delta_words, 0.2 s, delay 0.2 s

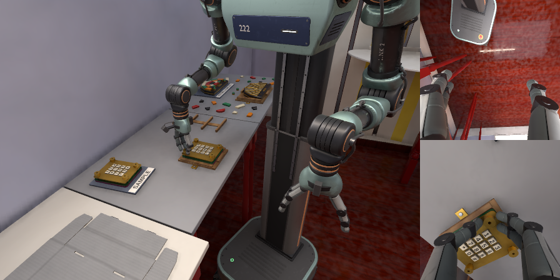R -135 566 855, 0 100 0, -56 0 83, 24, tips 0 -22 146, 12 19 147, -12 19 147. L 229 505 435, 0 100 0, 85 0 -52, 126, tips 0 75 145, 12 -74 147, -12 -74 147. Base. Camera 621, -3 53 85, 100 6 0

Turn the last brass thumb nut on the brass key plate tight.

R right 0 ccw 53 close 1t500500500i500500500m500501500 L right 0 B500500500
